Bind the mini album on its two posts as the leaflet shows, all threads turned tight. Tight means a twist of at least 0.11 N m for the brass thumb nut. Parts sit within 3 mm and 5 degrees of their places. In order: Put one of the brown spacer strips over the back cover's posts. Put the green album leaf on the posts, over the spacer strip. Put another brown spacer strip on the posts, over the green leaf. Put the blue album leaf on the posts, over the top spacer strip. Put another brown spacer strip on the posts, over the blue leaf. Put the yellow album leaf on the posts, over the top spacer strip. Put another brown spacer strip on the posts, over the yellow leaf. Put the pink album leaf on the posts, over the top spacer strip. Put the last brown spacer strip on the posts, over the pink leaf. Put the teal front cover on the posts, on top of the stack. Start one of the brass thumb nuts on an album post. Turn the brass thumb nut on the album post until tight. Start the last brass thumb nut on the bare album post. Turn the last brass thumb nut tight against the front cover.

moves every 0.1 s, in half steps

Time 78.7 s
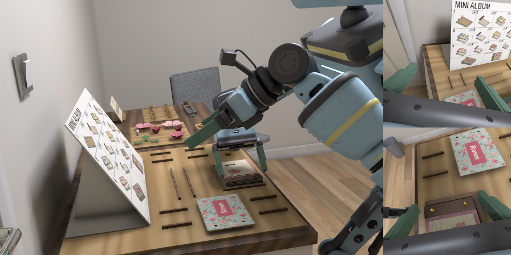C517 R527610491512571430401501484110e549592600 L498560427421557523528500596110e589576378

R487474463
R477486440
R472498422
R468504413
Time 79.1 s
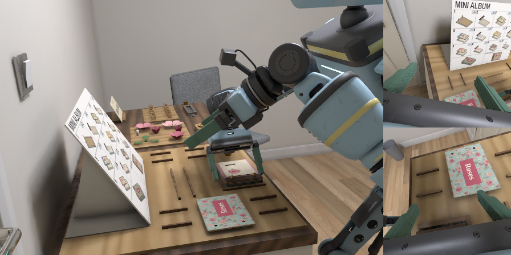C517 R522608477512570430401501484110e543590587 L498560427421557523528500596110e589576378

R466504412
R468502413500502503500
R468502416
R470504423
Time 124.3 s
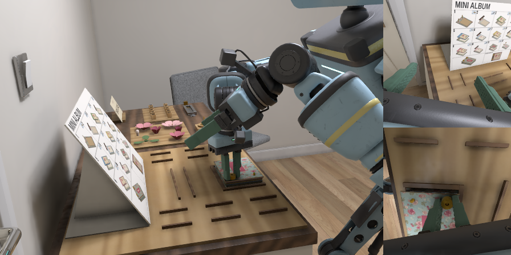C517 R519614492500600499406500467020e531560569 L498560427421557523528500596110e589576378

R499500504503612500500
R499500504502612501500
R499500504502610501500
R499500504502612501500
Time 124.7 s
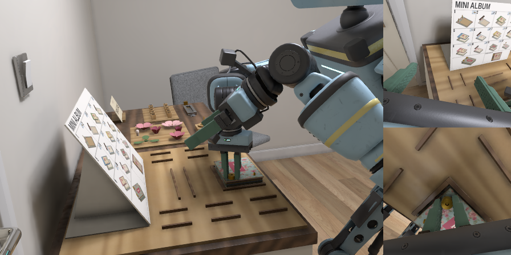C517 R519614493500600499412500547020e532562569 L498560427421557523528500596110e589576378

R499500504502612501500
R499500504502612501500
R499500504503610500500
R500500503503612500500
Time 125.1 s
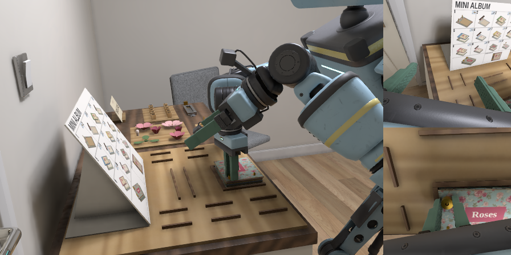C517 R519614493500600499475501597020e533565569 L498560427421557523528500596110e589576378

R500500503502612501500
R500500503502598501500
R500500503502578501500
R500500503500558500500
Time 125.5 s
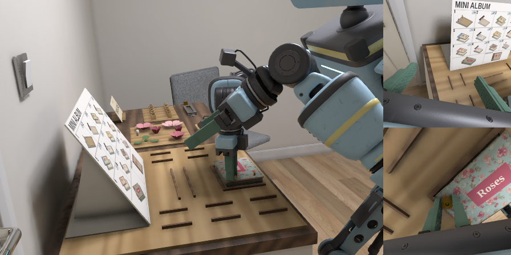C517 R519614493500600500544500590020e533568568 L498560427421557523528500596110e589576378

R499500502500544500500
R499500502501528498500
hold
R500500503500504500500
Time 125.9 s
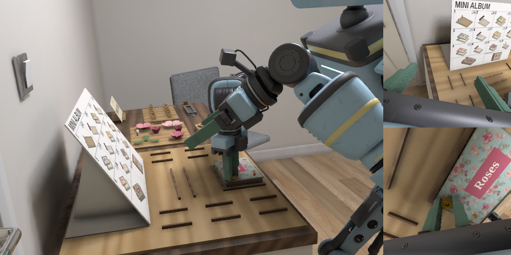C517 R519614493500600500562500579021e534569568 L498560427421557523528500596110e589576378

hold
hold
R499500502500512500500
R500500500502528501500
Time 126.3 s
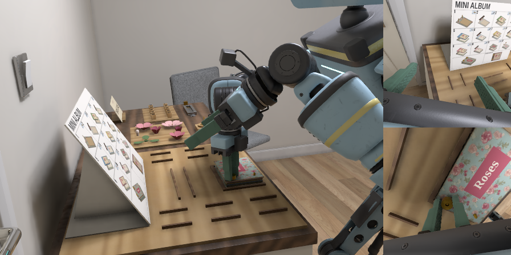C517 R519614493500600500565500576021e534570568 L498560427421557523528500596110e589576378

R502500501502528501500
R502500501500514500500
hold
hold
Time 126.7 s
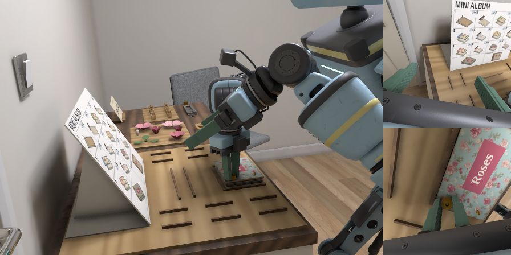C517 R519614493500600500574500567021e534570568 L498560427421557523528500596110e589576378

R500500500500514500500
R500500500500526500500
R500500500500530500500
R500500500500530500500
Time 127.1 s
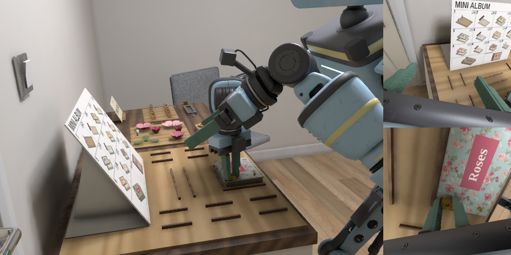C517 R519614493500600500583500555020e534571568 L498560427421557523528500596110e589576378

R500500500500530500500
R500500500500528500500
R500500500500518500500
hold
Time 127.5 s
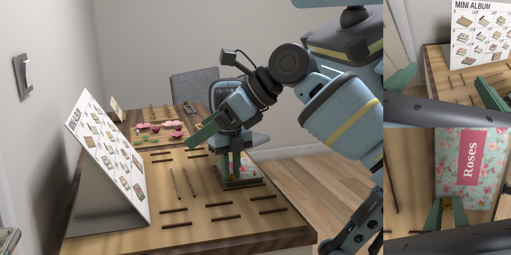C517 R519614493500600500592500539020e535572568 L498560427421557523528500596110e589576378

hold
R500500500500510500500
R500500500500520500500
R500500500500524500500
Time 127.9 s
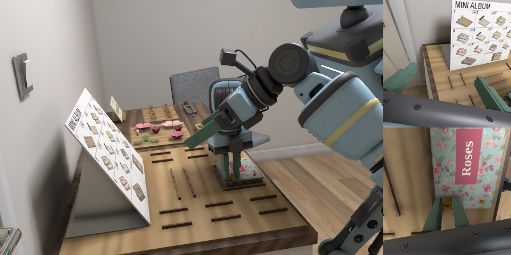C517 R519614493500600500595500532019e535573568 L498560427421557523528500596110e589576378

R500500500500522500500
R500500500500516500500
hold
hold
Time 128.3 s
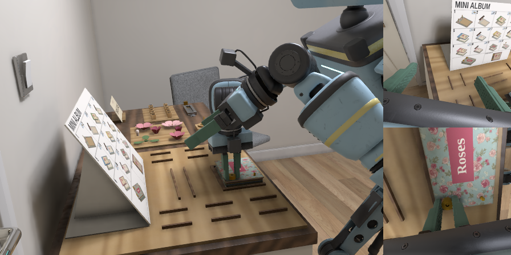C517 R519614493500600500598500522020e535573568 L498560427421557523528500596110e589576378

R500500500500500500511
hold
hold
hold
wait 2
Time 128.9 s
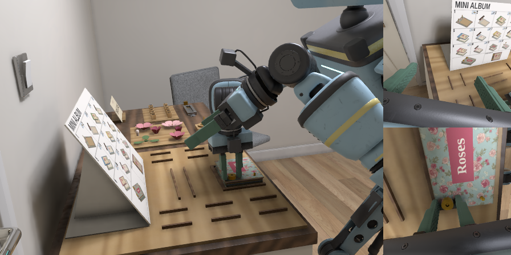C517 R519614493500600500598500522031e535573568 L498560427421557523528500596110e589576378

R500488500
R500476503500498500500
R500476518500484500500
R499484541500466500505e491478542
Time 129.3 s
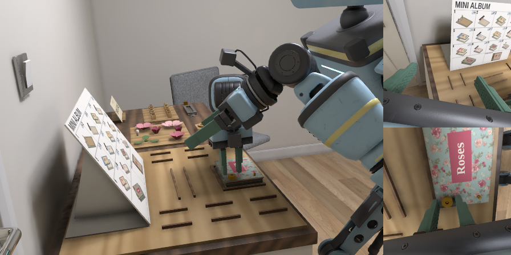C517 R519610495500600500596500527031e534571569 L498560427421557523528500596110e589576378

R498492561501448498500e489464566
R500496575501436498500e494468579
R502500579498432499500e503484581
R502500579498430499500
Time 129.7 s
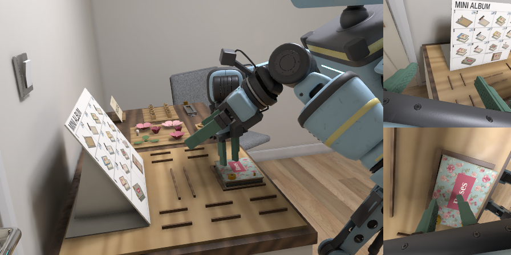C517 R519609510500600500575500566036e533566585 L498560427421557523528500596110e589576378

R502500579501430498500
R502500579501430498500
R500502578500430500500
R500500581500430500500
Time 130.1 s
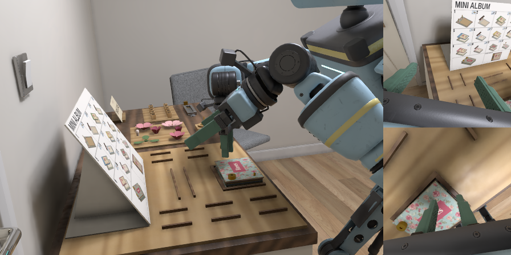C517 R519609527500600500532500595036e537564602 L498560427421557523528500596110e589576378

R502500579501430498500
R502500579501430498500
R500500578500430500500
R499500580498430499500
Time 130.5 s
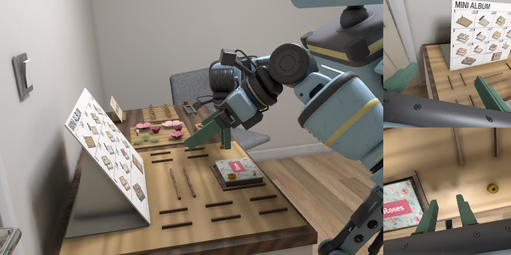C517 R519609545500600500479500598036e544562618 L498560427421557523528500596110e589576378

R500500578500432497500
R502500579501430498500
R501500574500436500500
R502502564500444500500
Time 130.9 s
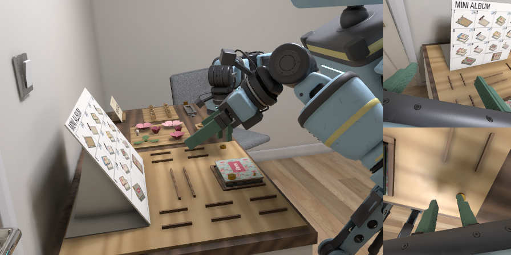C517 R520609562500600500434500575036e554559631 L498560427421557523528500596110e589576378

R500510547500458500500
R500516528500474500500
R500512513501488498500
R500502503500496500500
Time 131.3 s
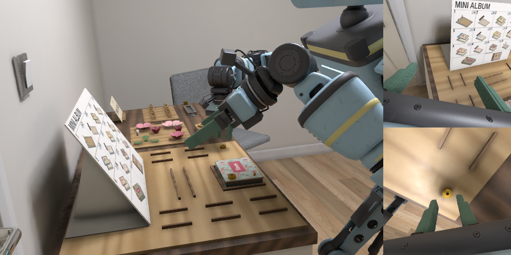C517 R520611569500600500419500559036e559559636 L498560427421557523528500596110e589576378

hold
R500500500500500500500
R498504499
R497518497e497500497
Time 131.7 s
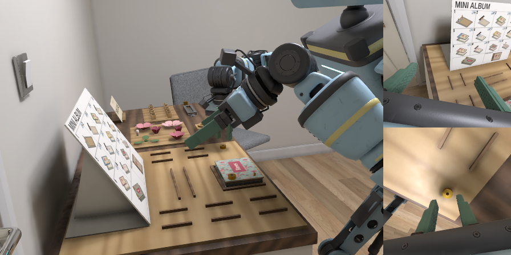C517 R520612569500600500419500559036e559559636 L498560427421557523528500596110e589576378

R497532497
R497532497
R498526499
R500516500
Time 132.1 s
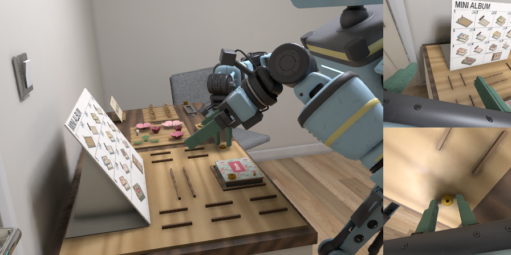C517 R519618568500600500419500559036e558561635 L498560427421557523528500596110e589576378

R500508500
R499504502
hold
R500500500
